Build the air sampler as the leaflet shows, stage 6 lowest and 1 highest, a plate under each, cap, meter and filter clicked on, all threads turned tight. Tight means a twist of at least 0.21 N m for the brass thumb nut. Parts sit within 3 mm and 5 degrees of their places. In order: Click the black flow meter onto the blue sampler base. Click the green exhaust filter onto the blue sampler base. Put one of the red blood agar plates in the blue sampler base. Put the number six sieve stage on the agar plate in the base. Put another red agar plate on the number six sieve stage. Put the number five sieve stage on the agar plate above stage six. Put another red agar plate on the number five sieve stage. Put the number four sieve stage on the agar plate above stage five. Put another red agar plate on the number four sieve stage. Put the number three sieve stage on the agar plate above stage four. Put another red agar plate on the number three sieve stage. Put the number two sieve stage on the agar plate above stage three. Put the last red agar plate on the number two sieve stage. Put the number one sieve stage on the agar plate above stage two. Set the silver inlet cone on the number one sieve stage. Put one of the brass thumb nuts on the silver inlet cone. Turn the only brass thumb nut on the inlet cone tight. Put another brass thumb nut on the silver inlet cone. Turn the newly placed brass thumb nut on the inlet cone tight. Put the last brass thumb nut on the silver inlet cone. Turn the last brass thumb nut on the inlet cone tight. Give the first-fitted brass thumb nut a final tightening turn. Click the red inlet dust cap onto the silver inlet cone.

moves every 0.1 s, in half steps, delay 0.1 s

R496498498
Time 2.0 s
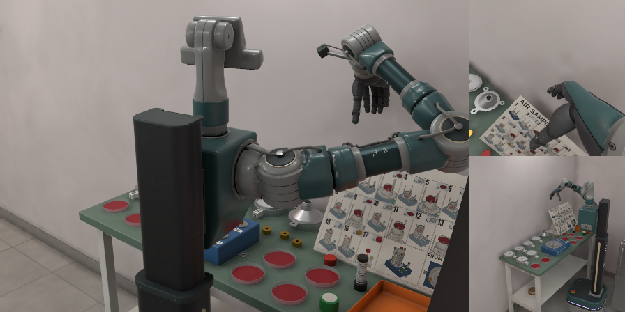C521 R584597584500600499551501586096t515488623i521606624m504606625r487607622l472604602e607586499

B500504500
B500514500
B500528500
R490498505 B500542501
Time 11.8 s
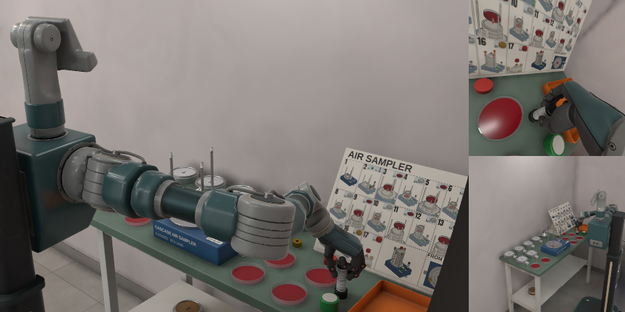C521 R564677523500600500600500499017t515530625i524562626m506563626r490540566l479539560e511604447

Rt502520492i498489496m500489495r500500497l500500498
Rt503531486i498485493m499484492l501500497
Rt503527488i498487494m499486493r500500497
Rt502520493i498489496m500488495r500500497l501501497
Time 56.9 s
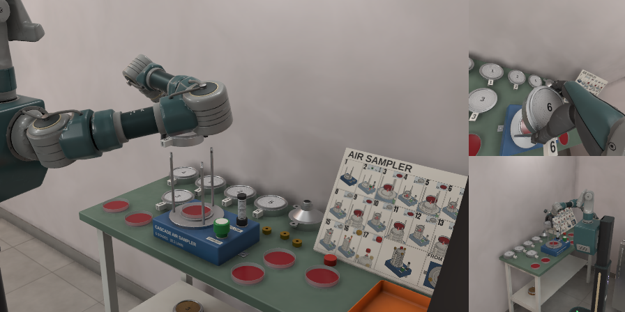C521 R464619607501600501593499538096t515496625i521615618m503614620r487610620l472607600e485577528

R519528463500498500500
R507526483
hold
hold
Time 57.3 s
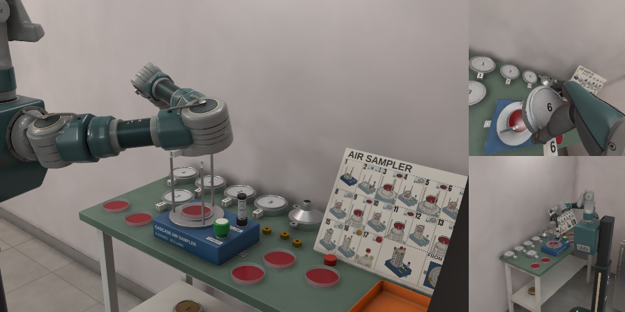C521 R470623598501600501592499539096t515496625i521615618m503614620r487610620l472607600e485582515

hold
R502526500496502500500
R506556502494502502500
R504584504496502502500e502524502
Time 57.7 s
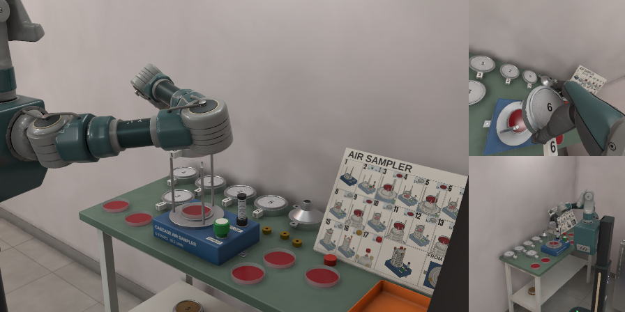C521 R470625598501600500592499538096t515496625i521615618m503614620r487610620l472607600e485582515

R500598502e504528496
R496608500e504534500
R496608498e504536502
R496606500
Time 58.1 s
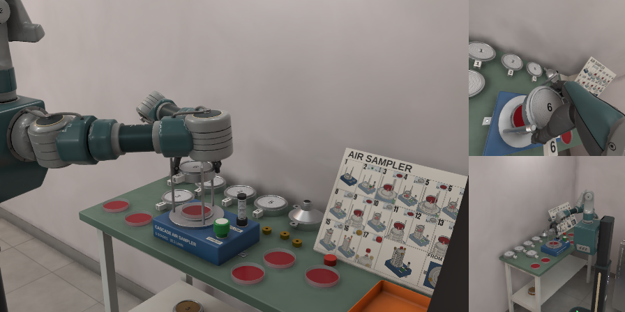C521 R471645598500600498593501538096t515496625i521615618m503614620r487610620l472607600e486588516

R498600500
R498582498m501490502r501496501
R496558498
R496528500
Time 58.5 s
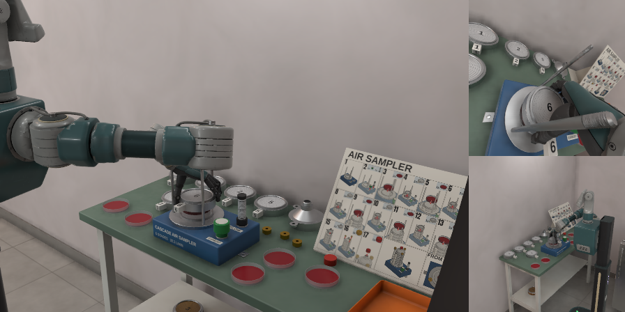C521 R471666598500600498593501538096t515496625i521615618m503614620r487610620l472607600e487596519

hold
hold
hold
R498502498
R496510498
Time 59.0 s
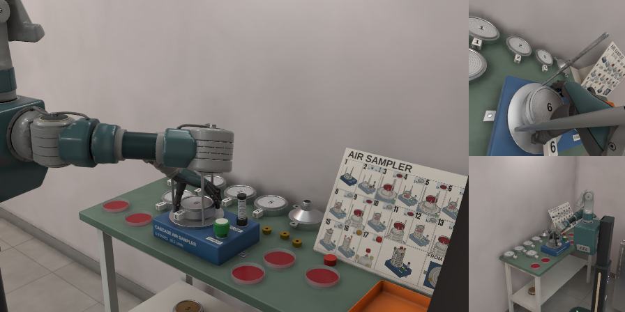C521 R470670598500600498593501538096t515496625i521615618m504614620r487610620l472607600e487597520

R496514498
R496512498t499518503i499490504m500492502r501497501
R498506498t500506501i500497501m500497500r500499500
Rt500500499i500501500m500501500r500501500
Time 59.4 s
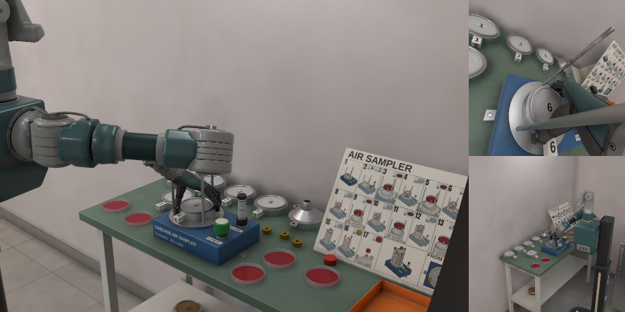C521 R470672598500600498593500538096t515495625i521615618m504614620r488610620l472607600e487598520

Rt500500499i500501499m500501499r500501499l500502499
Rt500499499i500502499m500502499r500502499l500503498
Rt500498499i500502498m500503498r500503498l500503498
Rt500493497i500506495m500506496r500508495l500506495
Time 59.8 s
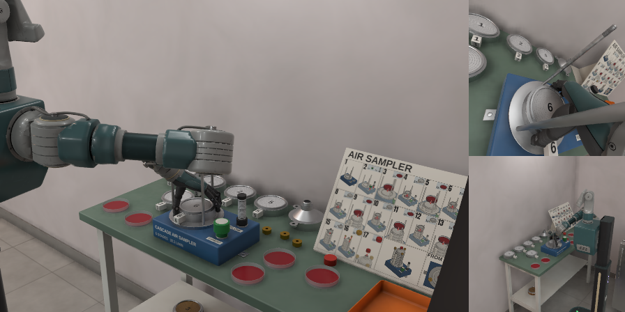C521 R470673598500600498593500538096t515493624i521617617m504616619r487611619l472609599e486599520

Rt502482492i500510492m500509493r500508494l500510491
Rt499481491i500507494m500506495r500508494l499509492
Rt500486493i500503498m500502498r500507495
Rt499492495i500498502
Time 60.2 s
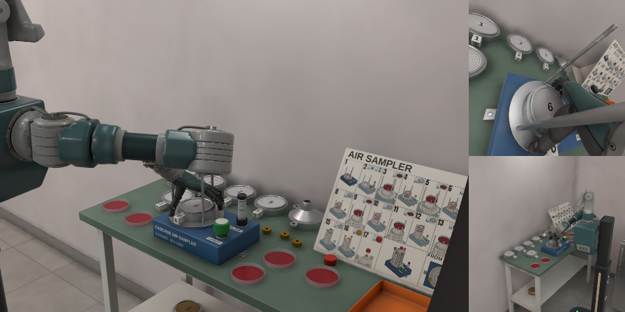C521 R470673598500600498593501538096t516478618i521626610m504624613r487619613l472618592e487599520

Ri500497503l500501499
hold
hold
R496468500
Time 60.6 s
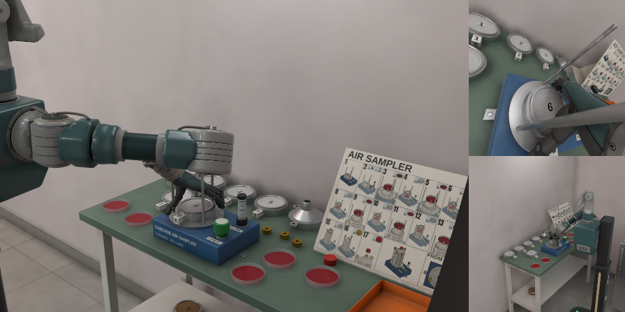C521 R470673598500600498593501538096t515471613i521623612m504624614r487624610l471620589e487599520

R496436500
R496406498
R498392498
R498384498e495454486
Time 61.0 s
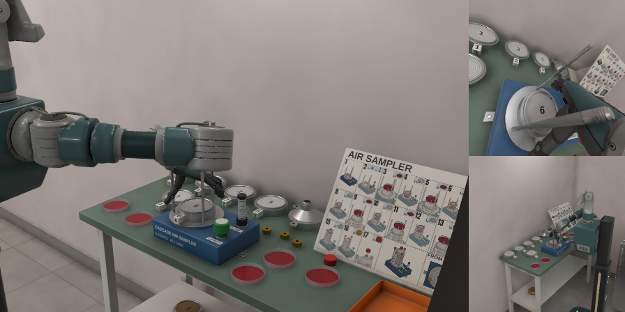C521 R470661598500600498593501538096t515470613i521623613m504623614r487624610l471620589e486595518

R498386500500502500500t500503502i500498502m500498502r500497502l501497503
R498386498500504500500t500507505i500492506m500493506r500492506l501492507
R504388494500508500500t500512507i500488508m500489508r500488508l501489510
R527400482500514500500i500487508m500488508r500488508l500489509
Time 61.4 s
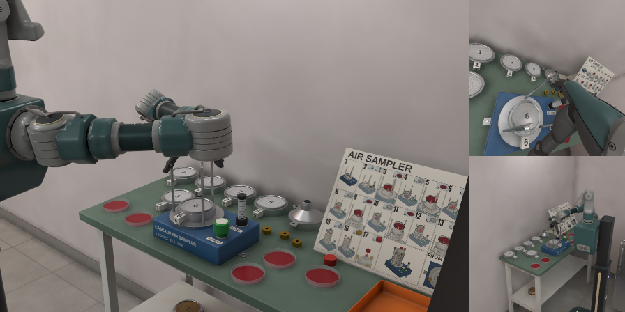C521 R470637598500600498593500536096t515473615i521621615m504621616r487621612l472617592e486586516

R554418466500520500500i500488506m500488506r500489506l500491507
R577450452500522500500i500495503m500495503r500496503l500496503
R588480446500522500500t500504502i500496502m500495502r500496502l500497502
R594508443500522498500t500506503
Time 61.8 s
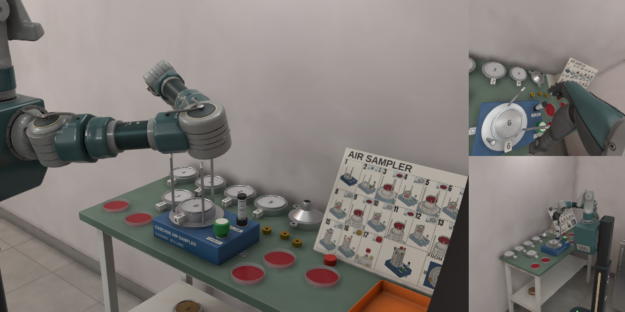C521 R481620591500600499597501524096t515483620i521606623m504608624r487608621l472605602e484583508

R592526443500524498500t500504500i500495502m500496501
R588540446500524498500t500499499i500500501m500499500
R585550448500522498500t500502501m500499500
R581560450500522498500t500513504i500495501m500497500
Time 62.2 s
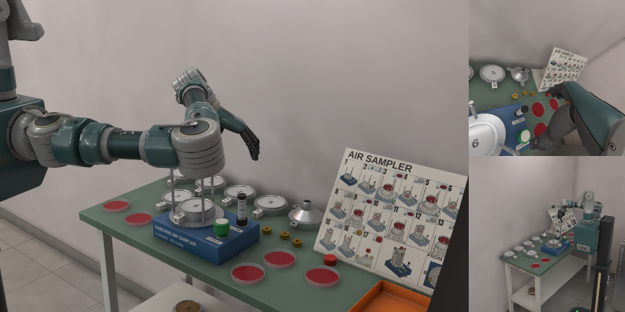C521 R498624581499600499600501510096t515488622i521604625m504605625r487606622l472604602e481588496

R575568453502524498500t500498500i500501500m500501500
R567578457502524498500t500499500i500502499m500501500
R561584462502522498500
R554592468500522500500m500501500
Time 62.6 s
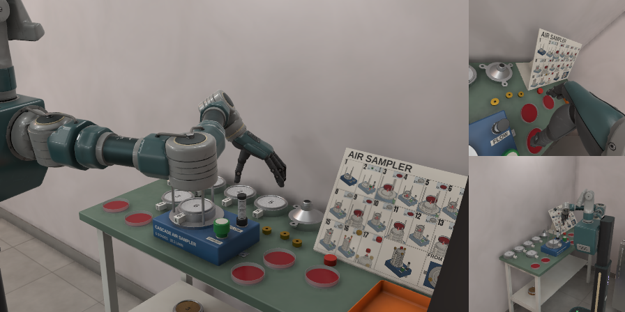C521 R516637571500600499600500493096t515491624i521600626m504604625r487606622l472604602e479592490

R544596473500524500500
R533602480500524498500
R523602484502522498500
R513588491502518498500
